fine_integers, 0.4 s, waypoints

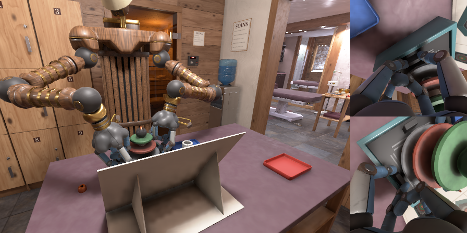R 702 -81 88, -9 33 -94, 92 39 5, 78, tips 0 -54 179, -26 0 114, 0 43 179, -10 0 179. L 630 72 89, 9 -33 -94, 92 39 -5, 68, tips 0 45 183, 10 -2 179, 0 -42 179, 26 0 114. Base. Camera 1294 -86 469, -89 32 -32, 34 94 1
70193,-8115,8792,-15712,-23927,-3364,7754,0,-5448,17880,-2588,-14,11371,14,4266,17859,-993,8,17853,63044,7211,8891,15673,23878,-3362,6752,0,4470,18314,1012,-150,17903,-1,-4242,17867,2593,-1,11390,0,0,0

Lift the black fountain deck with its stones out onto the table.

70205,-8114,8781,-15711,-23927,-3367,7751,0,-5467,17882,-2596,-17,11337,14,4254,17864,-1006,8,17824,62856,7108,8680,15676,23892,-3398,4631,0,356,16439,880,841,17762,-1,-4194,17868,2609,0,11382,27,5,-1
